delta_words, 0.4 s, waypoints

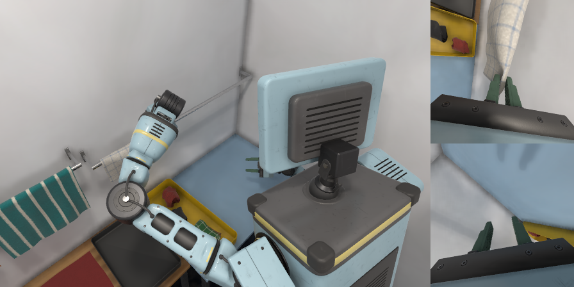R 181 962 845, -74 51 44, 1 66 -75, 40. L -208 656 738, -41 83 38, -61 -56 57, 12. Base. Camera 1099, 2 70 72, 100 -2 0

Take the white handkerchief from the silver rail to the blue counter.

R right 0 L right 1 up 2 near 1 close 2
